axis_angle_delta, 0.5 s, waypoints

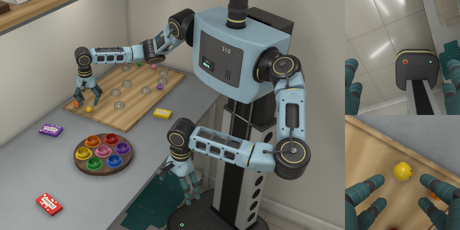R 344 -557 59, 0 0 -100, 77 -64 0, 45, tips 18 -31 131, 19 31 131, -19 31 131, -19 -31 131. L 411 150 135, 0 0 -100, 0 -100 0, 112, tips 19 66 131, 19 -66 131, -19 -66 131, -19 66 131. Base. Camera 986 787 1051, -52 -61 -59, -77 64 2

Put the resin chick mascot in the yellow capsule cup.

right position: 0.0 -0.2 -0.4; rotation: 0.10 0.12 -0.99 0.5; gripper: 4.4; thumb: 0.0 0.2 0.0; index: 0.0 -0.2 0.0; middle: 0.0 -0.2 0.0; ring: 0.0 0.2 0.0
left rotation: -0.58 -0.81 -0.09 0.1
